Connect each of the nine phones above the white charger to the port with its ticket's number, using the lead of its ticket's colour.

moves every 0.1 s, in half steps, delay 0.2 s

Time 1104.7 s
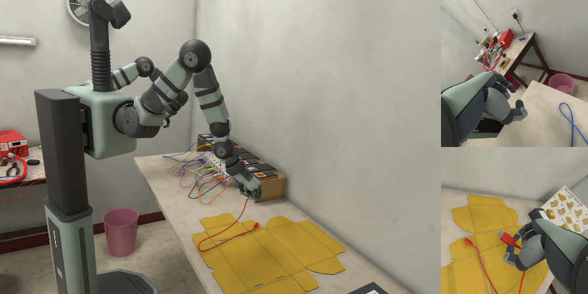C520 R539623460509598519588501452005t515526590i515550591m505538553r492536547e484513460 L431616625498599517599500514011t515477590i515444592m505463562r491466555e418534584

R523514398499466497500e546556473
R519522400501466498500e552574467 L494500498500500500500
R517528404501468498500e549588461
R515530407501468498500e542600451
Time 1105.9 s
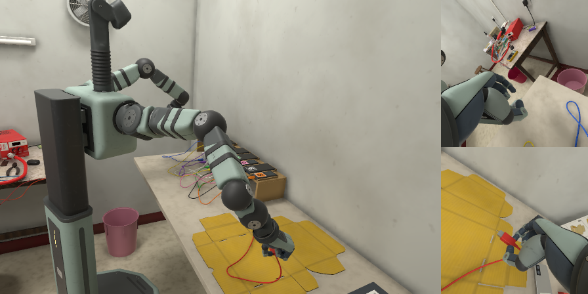C520 R550636407496598521599501515005t515526591i516550592m505538553r492536547e498557434 L432617623497599512597500524011t515477590i515444592m505463562r491466555e418535584

R498498499
hold
hold
hold
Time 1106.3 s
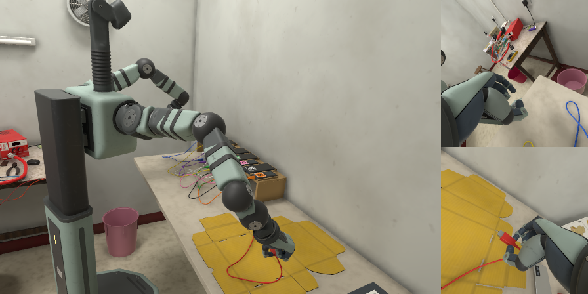C520 R551636407497598521599500515005t515526591i516550592m505538553r492536547e497557434 L432617623497599512597500524011t515477590i515444592m505463562r491466555e419535584

hold
L494500501
hold
hold
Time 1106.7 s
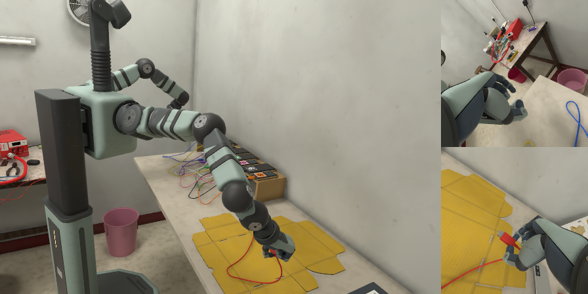C520 R551636407497598521599500515005t515526591i516550592m505538554r492536547e497557434 L432617623497599512597500524011t515477590i515444592m505463562r491466555e419535584

L496500500
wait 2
R498498503
R497498508 B500499498
R498496511500498500500 B500498497
R498498511 B500497496
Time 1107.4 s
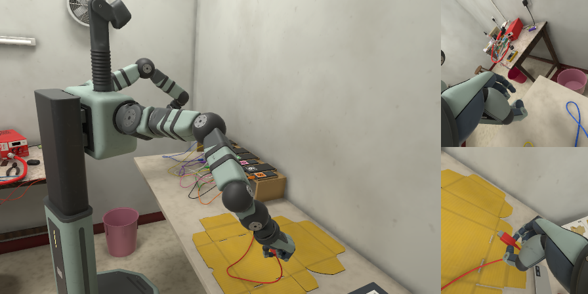C520 R551636407497598521599500515005t515526591i516550592m505538554r492536547e498557434 L431617623497599512597500524011t515477590i515444592m505463562r491466555e418535585

R499498516502498501500 B500496495
R499498521500498500500 B500496493
R499498523500496500500 B501495492
R499496528500496500500 B501494491
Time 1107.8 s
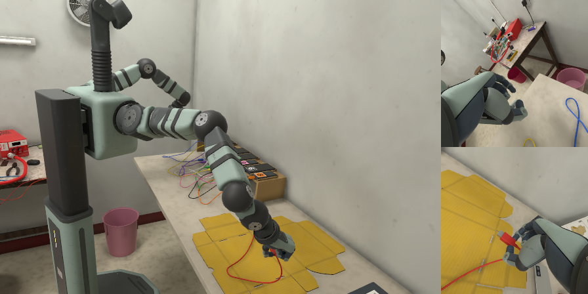C520 R551636407496598521599500515005t515526591i516550592m505538554r492536547e498556433 L434617621497599512597500523011t515477590i515444592m505463562r491466555e420535584

R500496531500496500500 B500493490
R501498533500496500500 B500493489
R500498535500496500500 B500492488
R500498539500494500500 B500492487
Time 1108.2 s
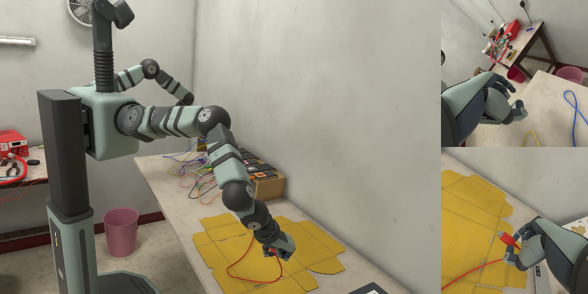C520 R551636407496598521599501515005t515526591i516550592m505538554r492536547e500552432 L440617619498599512598500520011t515477590i515444592m505463562r491466555e424535581

R502498545500494500500 B501491486
R502496547500494500500 B501490485
R503496549500494500500 B501489485
R503498551500494500500 B500489484
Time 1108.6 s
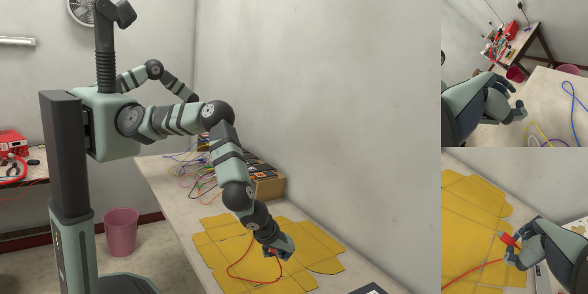C520 R551636407496598521599501515005t515526591i516550592m505538554r492536547e502548431 L447617614498599512599500516011t515477590i515444592m505463562r491466555e430535577

R502498553501492498500 B500489482
R501496556501492498500 B500488481
R501496558500492500500 B501487481
R503498561500492500500 B501487480
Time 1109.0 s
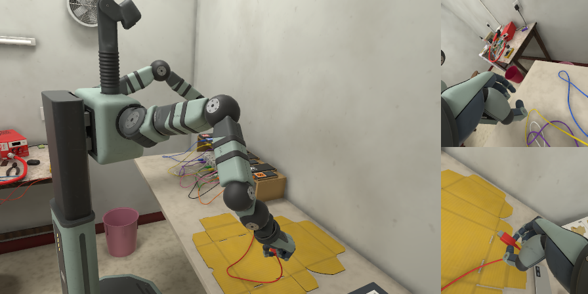C520 R551636408496598521599500515005t515526591i516550592m505538554r492536547e505544428 L456617608499599512599500511011t515477590i515444592m505463562r491466555e438535572

R504498565500492500500 B501487479
R502496566500492500500 B500486479
R501496567500490500500 B500485478
R502496567500490500500 B501485478
